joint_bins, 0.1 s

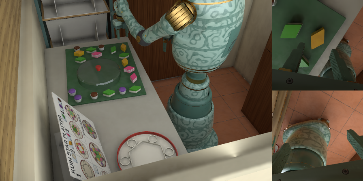R joints 32 44 -71 119 71 -103 101, 294 -175 -7, 0 1 -100, 0 -100 -1, 110. L joints 46 -10 -23 70 66 -144 57, 522 54 109, -1 0 -100, -46 -89 1, 50. Torso joints 377. Base. Camera -421 1286 1034, 42 -61 -67, -83 -56 0

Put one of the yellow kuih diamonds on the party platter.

128 128 128 128 128 128 128 255 129 130 124 127 129 131 113 116 128 128 128 128
